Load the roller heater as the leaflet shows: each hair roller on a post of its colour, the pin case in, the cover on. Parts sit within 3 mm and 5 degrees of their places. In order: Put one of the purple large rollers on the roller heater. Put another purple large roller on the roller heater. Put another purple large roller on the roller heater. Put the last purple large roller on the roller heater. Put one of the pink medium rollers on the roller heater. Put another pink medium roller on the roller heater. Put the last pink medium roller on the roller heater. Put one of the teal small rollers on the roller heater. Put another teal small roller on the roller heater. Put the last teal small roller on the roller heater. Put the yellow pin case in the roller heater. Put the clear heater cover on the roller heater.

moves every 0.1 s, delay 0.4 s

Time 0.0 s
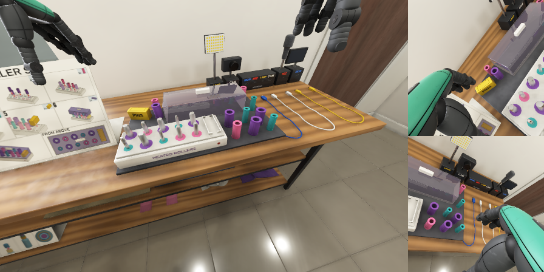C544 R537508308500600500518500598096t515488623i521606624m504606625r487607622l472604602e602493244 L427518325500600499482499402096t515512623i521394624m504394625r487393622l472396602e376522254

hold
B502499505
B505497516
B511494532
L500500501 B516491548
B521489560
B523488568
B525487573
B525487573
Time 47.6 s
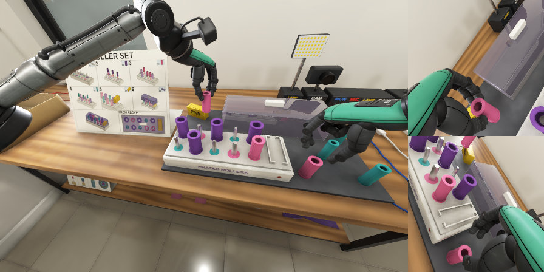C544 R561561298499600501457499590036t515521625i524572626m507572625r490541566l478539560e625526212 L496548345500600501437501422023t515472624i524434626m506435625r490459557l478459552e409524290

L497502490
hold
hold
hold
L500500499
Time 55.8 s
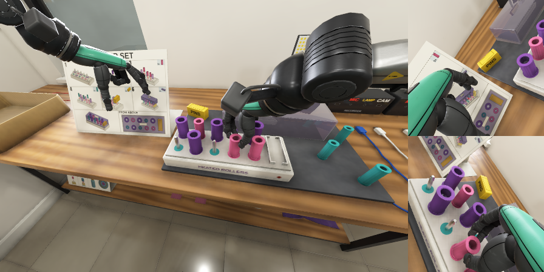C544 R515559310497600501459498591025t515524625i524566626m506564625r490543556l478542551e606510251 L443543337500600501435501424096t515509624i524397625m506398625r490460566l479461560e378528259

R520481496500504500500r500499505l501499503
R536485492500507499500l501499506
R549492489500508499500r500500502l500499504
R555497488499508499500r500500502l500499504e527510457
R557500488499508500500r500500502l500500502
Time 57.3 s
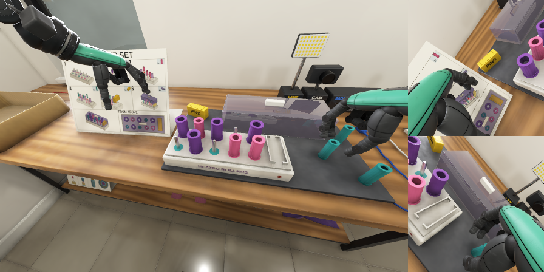C544 R570555298498600501485499599036t514521625i524573625m506572625r490541566l479539560e625525207 L443542337500600501435501424096t515509624i524397625m506398625r490460566l479461560e378528259

R521509495499505499500
R510506498
hold
hold
hold
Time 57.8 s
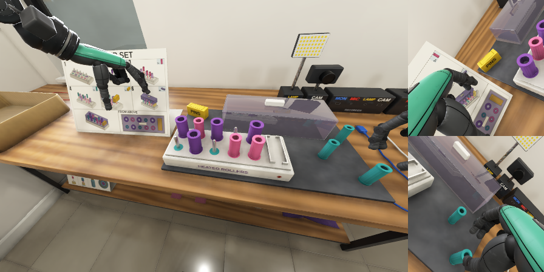C544 R594560293499600501498499600036t514521625i524573625m506572625r490541566l479539560e624533191 L443542337500600501435501424096t515509624i524397625m506398625r490460566l479461560e378528259

R499503499501501500500t501503500i500499500m500499500
R499507498t501507498i499497499m500497499r500500499l500500499
R499511497t500503500i500498500m500498500
R499512498t500503500i500499500m500499500
R499513499t500505499i500498500m500498499r500500499l500500499
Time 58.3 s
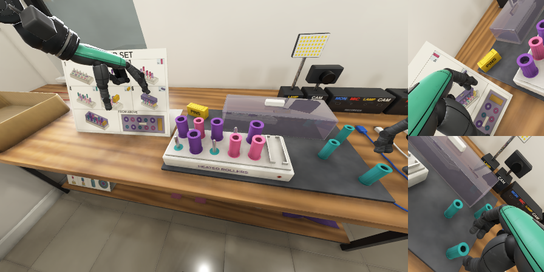C544 R596562293500600500500500600036t515521625i524573625m506572625r490541566l479539560e624533190 L443542337500600501435501424096t515509624i524397625m506398625r490460566l479461560e378528259

R500512500t500501500i500500501m500499500r500500501l500500501
R500509500t500498500i500499500
R500506500
R500503500e499503500
Re500504501 Le500496499
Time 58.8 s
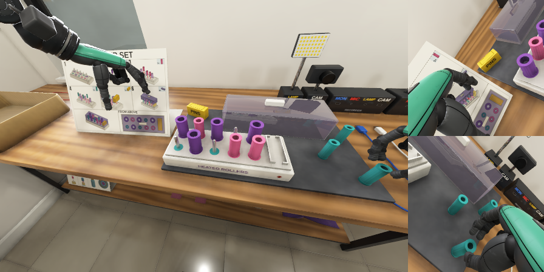C544 R596568292500600500501500600026t515528624i524570625m506569625r490540565l478539559e623534188 L443542337500600501435501424096t515509624i524397625m506398625r490460566l479461560e378528259

hold
hold
hold
Rt500502500i500498500m500498500
Rt500504500i500496500m500495500
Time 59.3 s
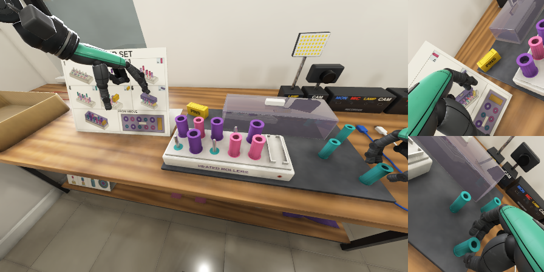C544 R596570292500600500501500600029t515525624i524569625m506569625r490540566l478539560e623535187 L443542337500600500435500424096t515509624i524397625m506398625r490460566l479461560e378527259

Ri500496500
Rt500504500i500496500m500495500
Rt500504500i500496500m500495500
Ri500496500m500495500
Rt500499500i499500500m501500500
Rt500505499i500499500m500499499r500500499l501500499
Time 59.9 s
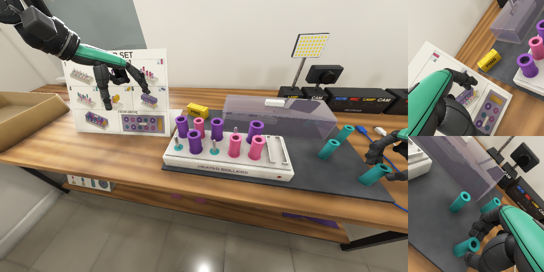C544 R596571292500600500501500600022t515528624i524566625m506565625r490540566l478539560e623535188 L443542337500600501435501424096t515509624i524397625m506398625r490460566l479461560e378527259

Rt501510497i499497499m500497498r500500497l501500497
Rt501512497i500495499m499495498
R499498500500501500500i499495498r500500497l501500497
R494491501500504500500i499494498m500494498r500500497l501500497
R486482503500507499500
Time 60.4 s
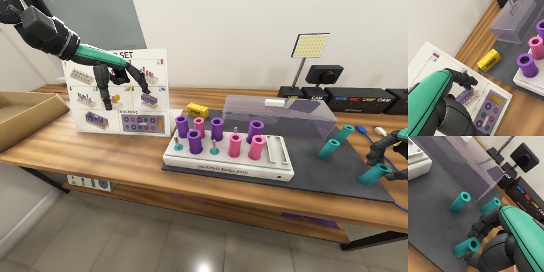C544 R596570292500600500501500600019t515529625i523564625m507562625r490540566l478539560e623535188 L443542337500600501435501424096t515509624i524397625m506398625r490460566l479461560e378527259

R474475505500510499500t500510497r500500497l500500498
R463471508500512500500r500500497l500500498
R456472509500513500500
R453474510500513500500r500501497l500501498e499470552
R451475510500513500500e494465555
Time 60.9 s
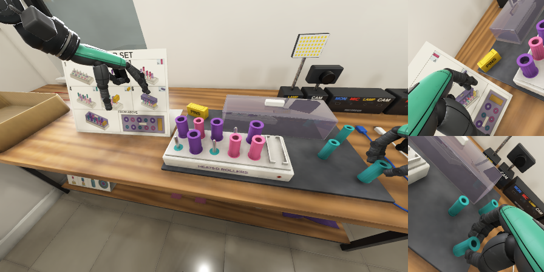C544 R594567293500600500506499600016t515531624i523563625m506562625r490540561l479539555e624534190 L443542337500600501435501424096t515509624i524397625m506398625r490460566l479461560e378527259

R451476510500513500500e487463558
R451479510500513500500r500501499l500501499e480463557
R450479511500513500500
R449480511500513500500
R449481511500513501500r499501499l500501499
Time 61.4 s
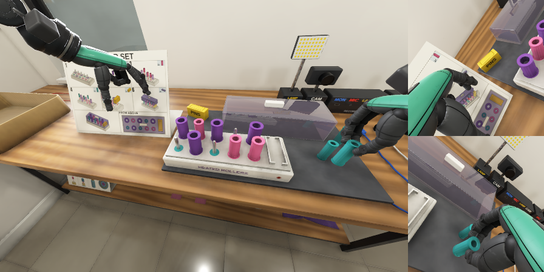C544 R571554298501600501528499596016t515531624i523563625m506562625r490541557l479540552e624522214 L443543337500600501435501424096t515509624i524397625m506398625r490460566l479461560e378527259

R449484511500513501500
R448485510500513500500e450470539
R447487511500513500500e443465530
R447489511501513500500e441468523
R446494511501514500500e436472518
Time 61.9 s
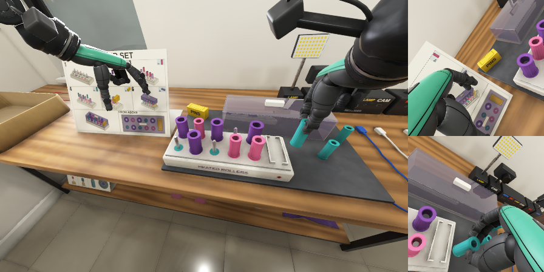C544 R546543303501600500550499587016t515531624i523563625m506562625r490542557l478541551e609503242 L443543337500600501435501424096t515509624i524397625m506398625r490460566l479461560e378527259

R448499510500515500500e436482517
R455507509501514501500e444494516
R464515507501512501500
R478518505500508501500
R490516503500505500500
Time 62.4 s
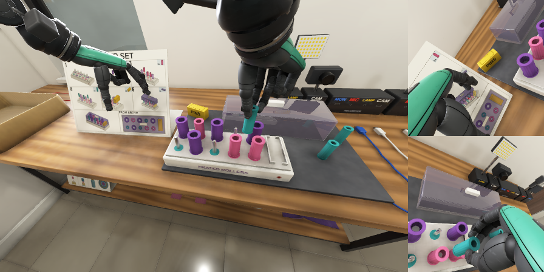C544 R518538309501600500569499572016t515531624i523563625m506562625r489542556l478542551e580488258 L443543337500600501435501424096t515509624i524397625m506398625r490460566l479461560e378527259

R498510501
hold
hold
hold
R499502498500500499500
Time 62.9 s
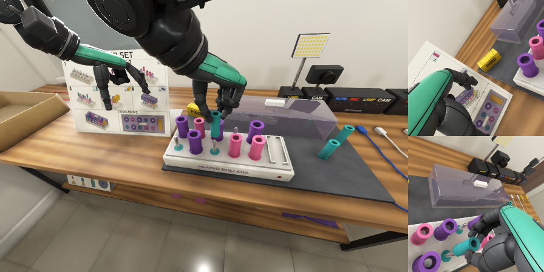C544 R502544312501600500582499557016t515531624i523563625m506562625r489542556l478542551e560488264 L443542337500600501435501424096t515509624i524397625m506398625r490460566l479461560e378527259

R498506496501500498500
R498509497
R499511498
R500515499
R500519500
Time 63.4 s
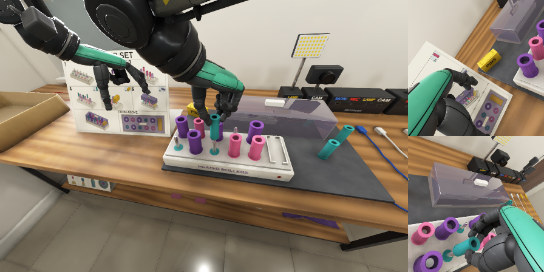C544 R502546312502600500582498557016t515531624i523563625m506562625r489542556l478542551e559488265 L443542337500600501435501424096t515509624i524397625m506398625r490460566l479461560e378527259

R500521500
R500520500
R500515500
R500509500
R500504499
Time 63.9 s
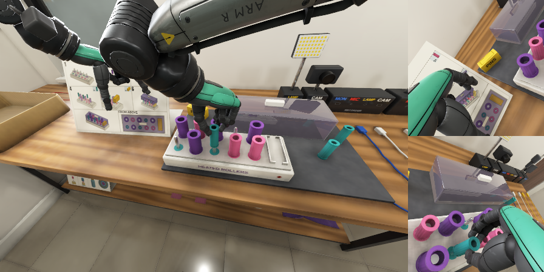C544 R502553311503600501582497557016t515531624i523563625m506562625r489542556l478542551e558490266 L443542337500600501435501424096t515509624i524397625m506398625r490460566l479461560e378527259

hold
R500500500
hold
Rt500508498i500496499m500496498r500501500
Rt500503500i500499500m500499500r500501500
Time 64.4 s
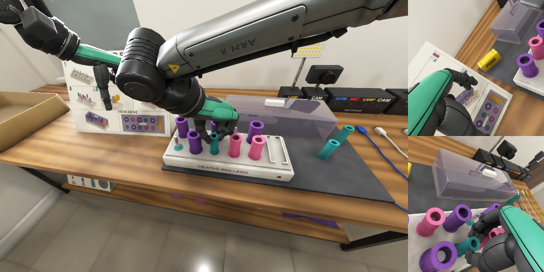C544 R502559311503600501582497557016t515531624i523563625m506562625r489542556l478542551e558493268 L443542337500600501435501424096t515509624i524397625m506398625r490460566l479461560e378527259

R501499500t500499500i500501500m500501500r500499500
Rt500499500i500502500m500501500r500499500
Rt500498500i500502500m500502500
Rt500498500i500503500m500503500
R500498499t500496500i500504500m500504500
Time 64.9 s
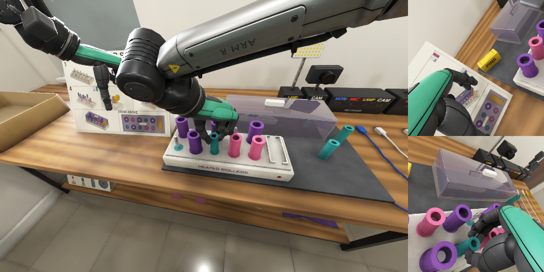C544 R502559311503600501582497557017t515530624i524563625m506562625r490543556l478542551e558493268 L443542337500600501435501424096t515509624i524397625m506398625r490460566l479461560e378527259

R500489499i500503500m500505500r500499502l500499502
R501479500r500499503l500499503
R510476501500496500500r500499507l501498506
R523480503500491500500r500499506l501499504
R540487505499488501500e544493485
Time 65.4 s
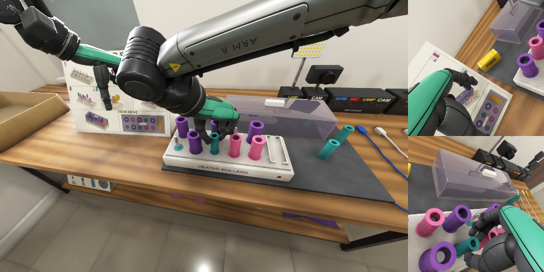C544 R502559311503600501582497557026t515526624i524568625m506566625r490542556l478542551e558493268 L443542337500600501435501424096t515509624i524397625m506398625r490460566l479461560e378527259

R552494507499487501500r500500502l500500502
R558498508500487500500r500500502
R558501508500487500500r500500502
R558503508500487500500r500500502l501500501
R558505508499487500500
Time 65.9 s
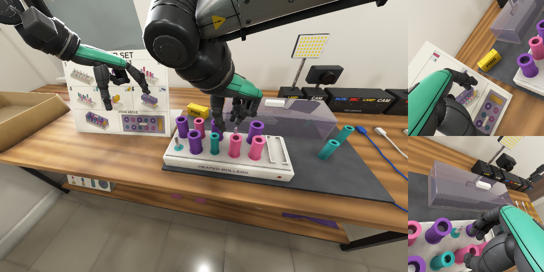C544 R514549313502600501574498567029t515525624i524569625m506569625r490540563l478540556e569489263 L443543337500600501435501424096t515509624i524397625m506398625r490460566l479461560e378527259

R558505508500488500500l500500501e546519466
R558506508500488500500l500499501e541520464
R558506508500488500500e537523464
R557507508500488500500e532525465
R557508508500488500500e527524465
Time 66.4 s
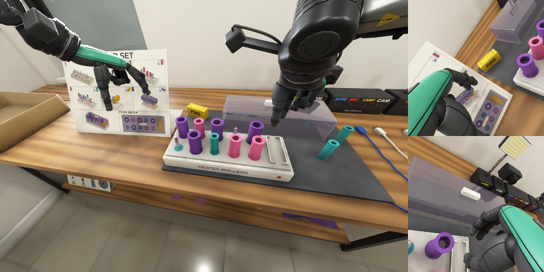C544 R544551317501600500556499583029t515525624i524569625m506569625r490540566l479540559e598495250 L443543337500600501435501424096t515509624i524397625m506398625r490460566l479461560e378527259

R557509508500487500500
R557509508500487500500
R557511508500487500500
R552511507500487500500
R545511506500488500500
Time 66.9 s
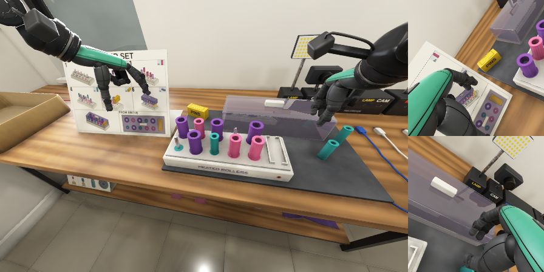C544 R573555322500600500537499593029t515525624i524569625m506569625r490540566l478539559e616507232 L443543337500600501435501424096t515509624i524397625m506398625r490460566l479461560e378527259

R532510504500490500500
R519508503500492499500
R508504501
R502501500
hold
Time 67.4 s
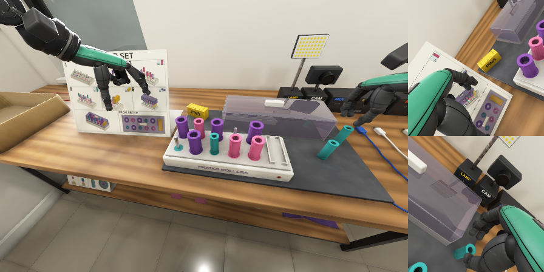C544 R600561326500600500515500599029t515525624i524569625m506569625r490540566l478539559e623518221 L443543337500600501435501424096t515509624i524397625m506398625r490460566l479461560e378527259

hold
R499506501500500501500
R499513501
R499517501
R500517500
R500514500
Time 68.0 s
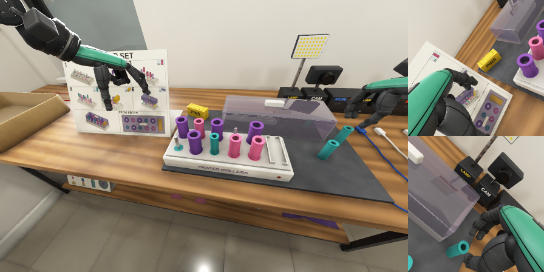C544 R603562326501600500510500600029t515525624i524569625m506569625r490540566l478539559e623520220 L443543337500600501435501424096t515509624i524397625m506398625r490460566l479461560e378527259

R500510499
hold
R500502500
R500500500
hold
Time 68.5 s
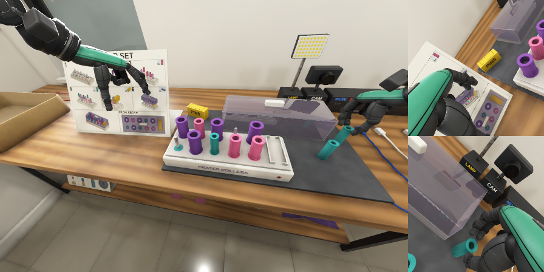C544 R603570326500600500510500600029t515525624i524569625m506569625r490540566l478539559e624522220 L443543337500600501435501424096t515509624i524397625m506398625r490460566l479461560e378527259

Rt500503500i500497500m500497500
Rt500505500i500495500m500495500
Ri500495500m500495500
Rt500504500i500495500m500495500
Rt500504500i500495500m500495500
Rt500499500i499500500m500495500
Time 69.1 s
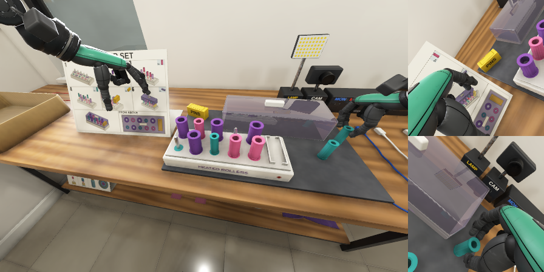C544 R603571326500600500510500600028t515525624i524568625m506569625r490540566l478539559e624522220 L443543337500600501435501424096t515509624i524397625m506398625r490460566l479461560e378527259

Rt500503499i499498499m500499499
Rt501508498i499497499m500498499r500500498l500500499
Rt501512497i500495499m500497498r500500497l501500497
Rt501509498i500496499m500497499
R500498500i499495499m500496499r500500497l501501497
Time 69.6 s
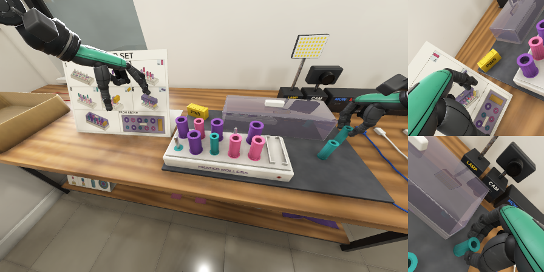C544 R603571326500600500510500600019t515528625i524563626m506562626r490540566l478539559e624522220 L443543337500600501435501424096t515509624i524397625m506398625r490460566l479461560e378527259

R500488500t500508498m499496498r500500497l501501497e498495499
R500476500t500509498e498491500
R499462499500499500500i499494498r500500497l500500498e498489500
R496455499l500500498e497488503
R485452499500498500500t501510497r500501497l500500498
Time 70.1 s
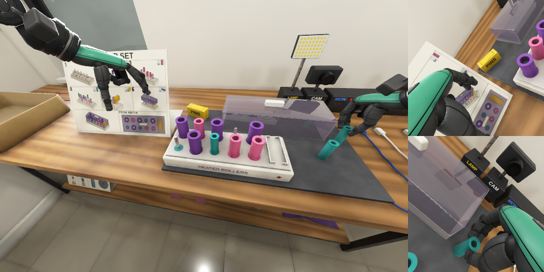C544 R603571326500600500510500600017t515530624i524563626m507562626r490540563l479539556e624522220 L443543337500600501435501424096t515509624i524397625m506398625r490460566l479461560e378527259

R473457498500497500500t501511497l500501498
R460467498500496500500r500501498
R452475498500495500500m500496499r500501498
R448482498500495500500e491484515
R447486497500496500500t501511497i499493498m500495498r500501499l500501499e489482516
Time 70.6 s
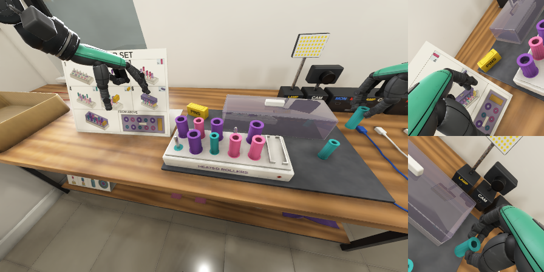C544 R600552326499600500508500600017t515530624i523562625m506562625r490540559l479540553e622516220 L443542337500600501435501424096t515509624i524397625m506398625r490460566l479461560e378527259

R446490497500496500500r499502499e488482517
R445492497500495500500e487483518
R445495498500495500500e484483521
R445498498500496500500e482484522
R445500498500496500500e480485523
